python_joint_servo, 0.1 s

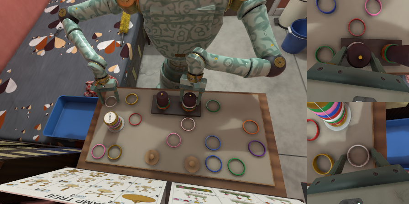R joints 63 82 -79 124 68 -60 -119, 449 -364 29, 41 7 -91, 15 -99 0, 78. L joints 73 28 -81 126 82 -118 -61, 448 61 78, 42 -8 -91, -19 -98 0, 68. Torso joints 244. Base. Camera 829 23 785, -45 -17 -88, -13 98 -12
right.servo_j([1.106, 1.438, -1.374, 2.165, 1.190, -1.052, -2.079])
right.gripper.move(0.078)
left.servo_j([1.282, 0.492, -1.413, 2.192, 1.423, -2.066, -1.068])
left.gripper.move(0.068)
torso.move(0.244)
base.move(0.000, 0.000, 0.000)

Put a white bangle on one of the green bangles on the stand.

right.servo_j([1.100, 1.435, -1.377, 2.162, 1.178, -1.046, -2.075])
left.servo_j([1.258, 0.493, -1.422, 2.182, 1.381, -2.044, -1.086])
left.gripper.move(0.063)
